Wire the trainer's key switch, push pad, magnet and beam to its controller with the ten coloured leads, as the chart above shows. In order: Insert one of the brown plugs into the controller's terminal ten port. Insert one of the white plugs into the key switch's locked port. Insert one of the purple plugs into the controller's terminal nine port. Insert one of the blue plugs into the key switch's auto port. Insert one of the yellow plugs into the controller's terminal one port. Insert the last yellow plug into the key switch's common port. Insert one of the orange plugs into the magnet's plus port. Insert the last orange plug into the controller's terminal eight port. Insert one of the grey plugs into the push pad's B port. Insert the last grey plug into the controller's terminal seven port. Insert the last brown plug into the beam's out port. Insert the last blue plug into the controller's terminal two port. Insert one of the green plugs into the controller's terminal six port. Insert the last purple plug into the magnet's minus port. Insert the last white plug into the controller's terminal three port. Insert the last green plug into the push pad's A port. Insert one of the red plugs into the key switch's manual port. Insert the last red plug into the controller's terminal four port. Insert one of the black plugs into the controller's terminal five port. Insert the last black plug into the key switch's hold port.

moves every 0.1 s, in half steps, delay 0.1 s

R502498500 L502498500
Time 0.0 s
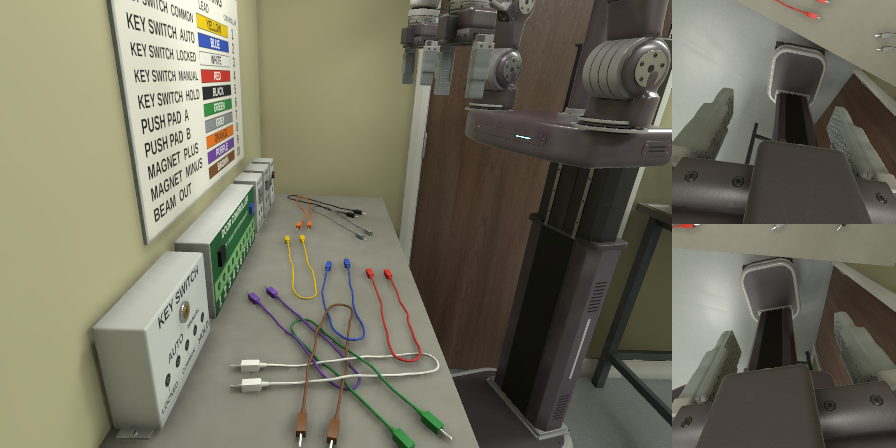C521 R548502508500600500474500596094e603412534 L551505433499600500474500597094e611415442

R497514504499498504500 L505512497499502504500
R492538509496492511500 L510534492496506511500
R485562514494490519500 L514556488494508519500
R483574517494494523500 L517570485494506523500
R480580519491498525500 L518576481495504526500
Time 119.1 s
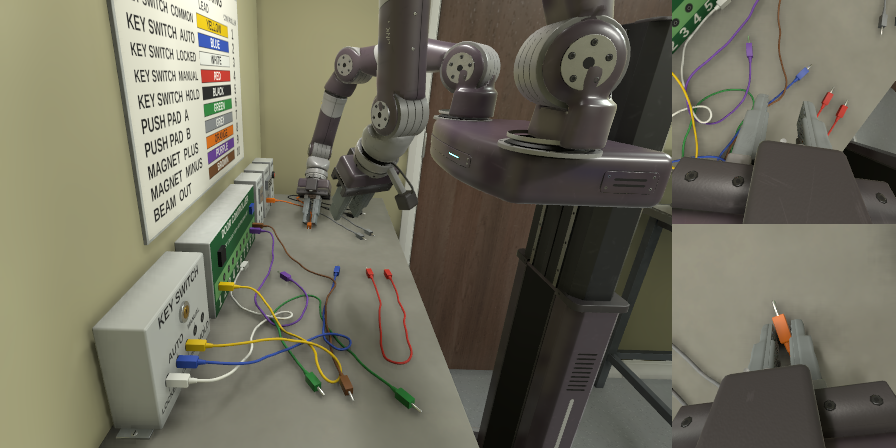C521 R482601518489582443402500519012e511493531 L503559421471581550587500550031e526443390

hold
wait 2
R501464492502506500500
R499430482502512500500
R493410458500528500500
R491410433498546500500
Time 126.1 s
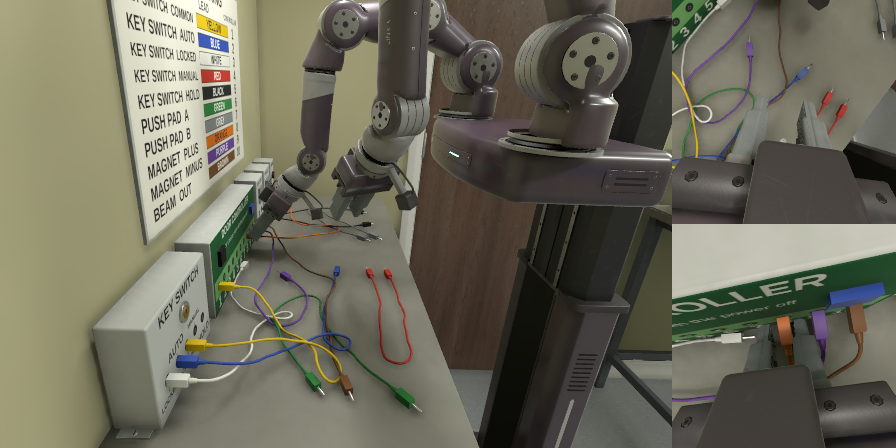C521 R450590466441581501501500600021e500477468 L502559420471581550587500550031e526443390

R502498502
R504498504
hold
hold
hold
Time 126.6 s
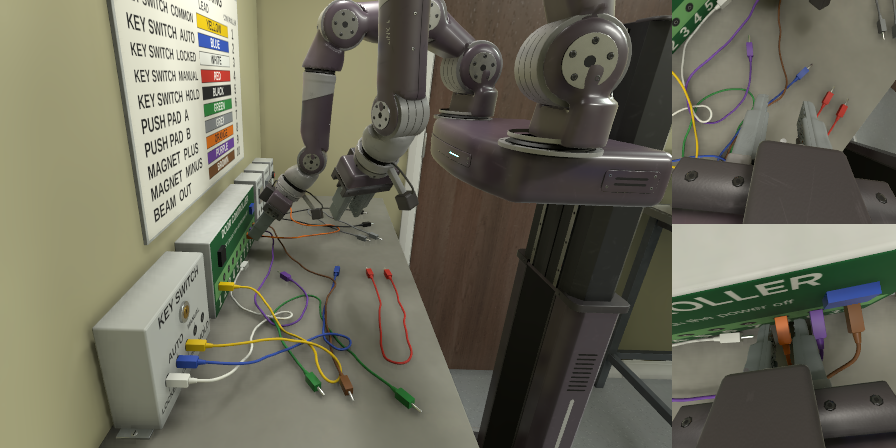C521 R451590467441580501501500600021e500477468 L503559420471581550587500550031e526443390

R514480499
R532462501
R555446506500496500500
R575442512500486500503
R590448527500470500500
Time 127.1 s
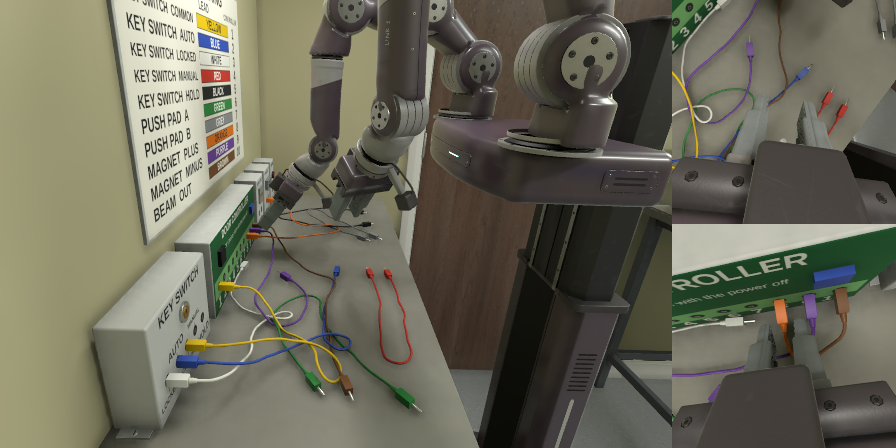C521 R461580468441580498497500600024e504466470 L503559420471581551587500550031e526443390

R597460540498456498503
R598474552498442498500
R597486559498432498500
R593492559498428498500
R591494561496428500503
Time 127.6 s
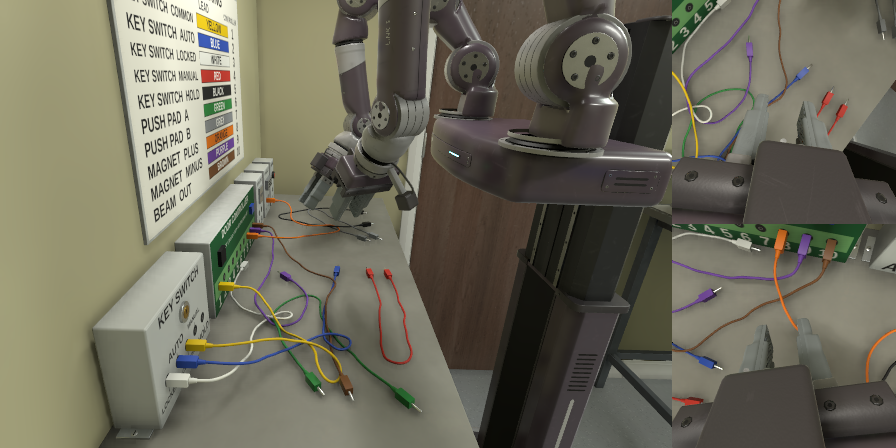C521 R483574480448581473453500588027e510459493 L502559421471581551587500550031e525443390

R593496563498426500500
R595498563500428500500
R596498567500428500500
R596502569500428498500
R596514569502428498500
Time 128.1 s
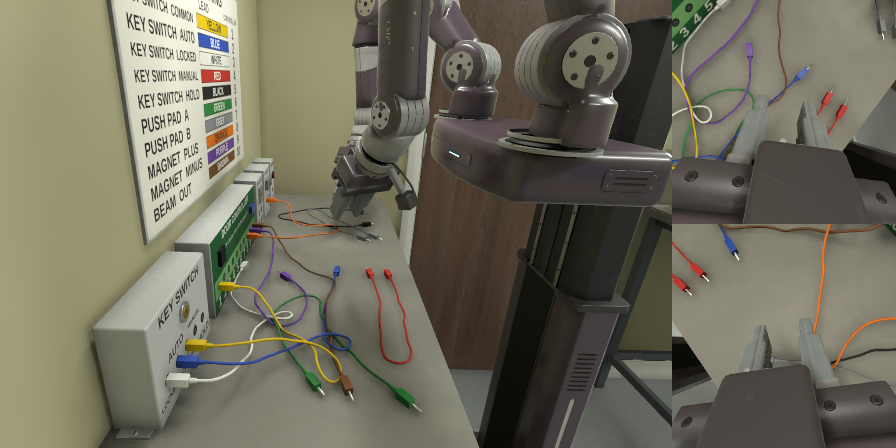C521 R510574499478581445407499536030e524459529 L503559421471581550587500550031e525443390

R589530565502432498500
R568550549502450498500
R543558531502468498500
R521540510
hold
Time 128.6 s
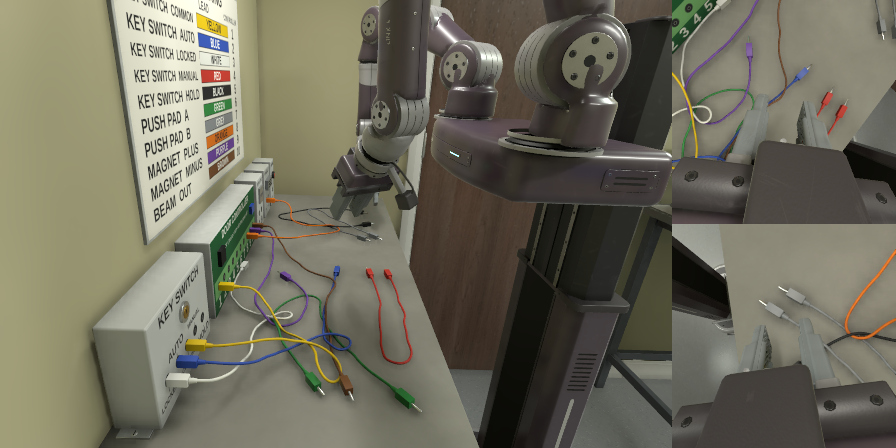C521 R524585511501581442400500499030e527470539 L503559421471581550587500550031e525443390

R504500498
hold
hold
hold
hold
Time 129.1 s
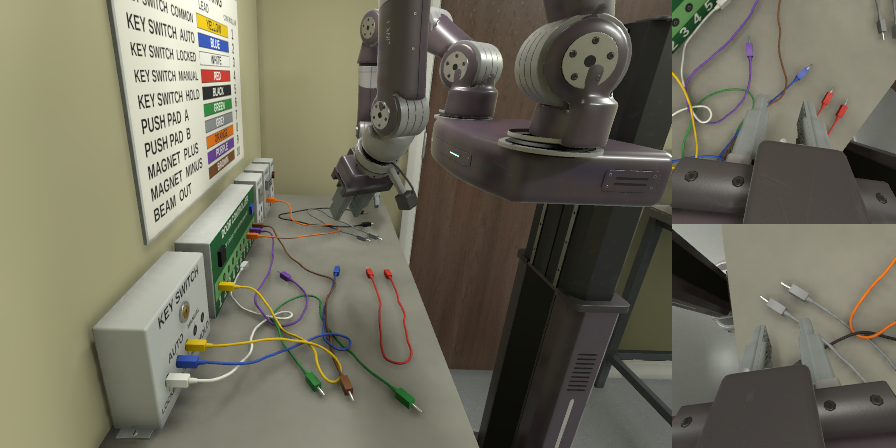C521 R524585511501582442400500499030e527470539 L503559421471581550587500550031e525443390

hold
R502498496
hold
hold
hold
R511488465500480502500
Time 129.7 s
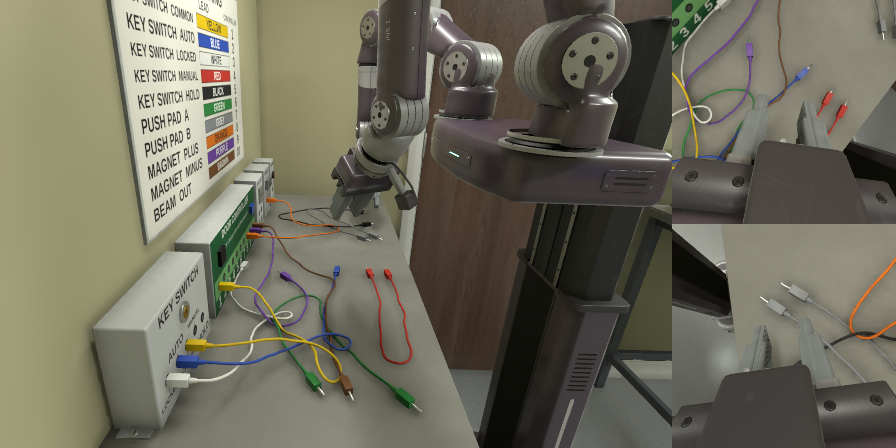C521 R524585511501582443400501499030e527470539 L502559421471581550587500550031e525443390

R521476430500460502500
R528470399500444502500
R533470383500434500500
R538474375498428500500
R537482379498428500500
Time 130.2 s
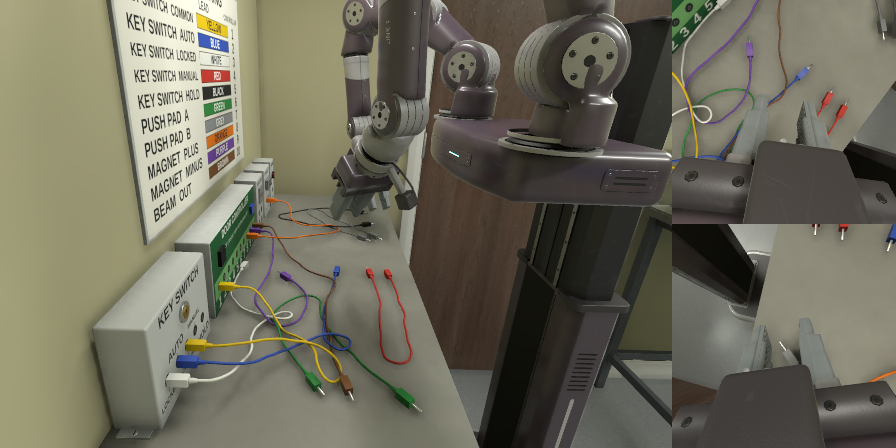C521 R530579488525582449410500456030e515464523 L502559421471582550587500550031e525443390

R532490395498436500500
R528496418498450500500
R518498452498472500500
hold
hold
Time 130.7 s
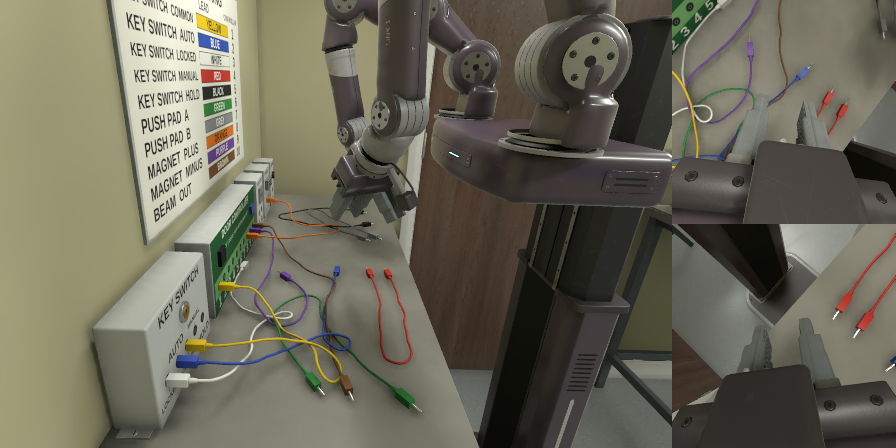C521 R536578466545582465438500421030e503463488 L503559420471581550587500550031e526443390

R500500502
B500499500
B503492500
B507479500
B512465500
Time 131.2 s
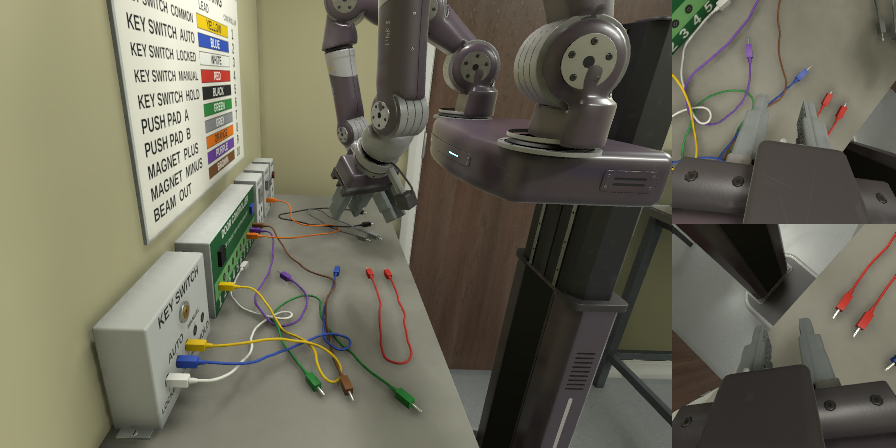C521 R535578468545582464438500422030e502463489 L502559422471581551587500550031e525443391

B516453500
B519446500
B519444500
B518448500
B515457500
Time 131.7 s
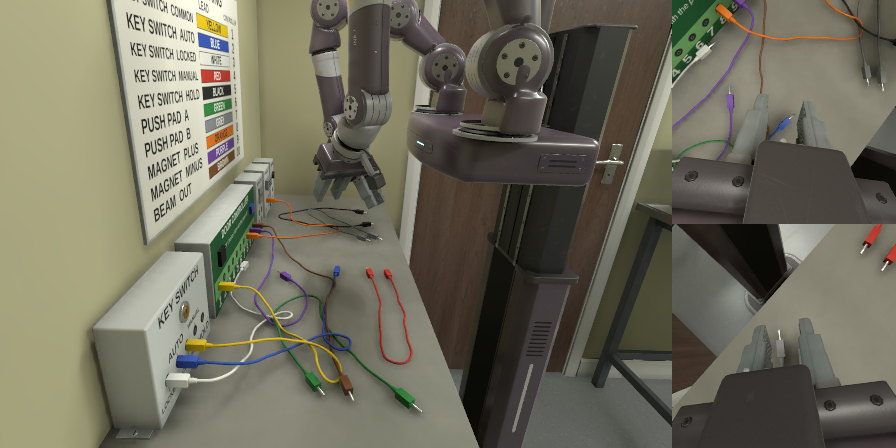C521 R526578496545581463438500422030e494463514 L493559450471582550587500550031e517443416

L505498490502500500500 B511470500
L505498490 B505484500
hold
hold
hold
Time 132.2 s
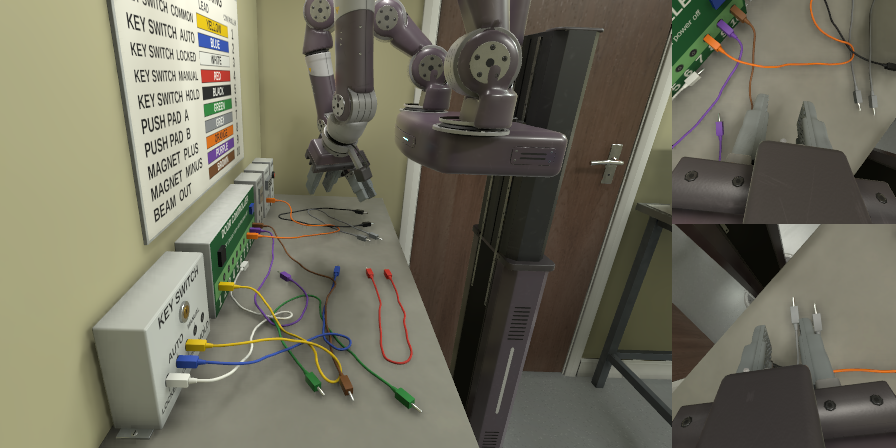C521 R522578506545582464438500422030e490463527 L489559459471581551587500550031e512443428

hold
hold
hold
hold
hold
